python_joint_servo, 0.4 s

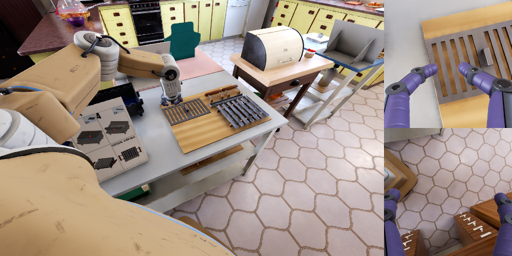R joints 37 127 15 137 -69 47 -162, 247 -376 435, 42 11 -90, 64 -74 21, 126, tips 0 -74 146, 0 74 147. L joints 92 42 -116 76 -61 -27 -97, 526 482 106, 38 42 -83, 74 -67 0, 27, tips 0 22 146, 0 -21 147. Torso joints 545. Base. Head 34 49. Camera 82 44 612, 54 37 -75, 56 -83 0
right.servo_j([0.646, 2.217, 0.270, 2.400, -1.204, 0.823, -2.833])
right.gripper.move(0.126)
right.move_thumb(0.000, -0.074, 0.146)
right.move_index(0.000, 0.074, 0.147)
left.servo_j([1.603, 0.725, -2.030, 1.324, -1.067, -0.472, -1.693])
left.gripper.move(0.027)
left.move_thumb(0.000, 0.022, 0.146)
left.move_index(0.000, -0.021, 0.147)
torso.move(0.545)
base.move(0.000, 0.000, 0.000)
head.move(0.600, 0.850)

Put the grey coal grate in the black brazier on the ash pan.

right.servo_j([0.650, 2.214, 0.268, 2.404, -1.205, 0.823, -2.833])
left.servo_j([1.489, 0.525, -2.032, 1.138, -0.995, -0.489, -1.701])
left.move_index(0.000, -0.022, 0.147)
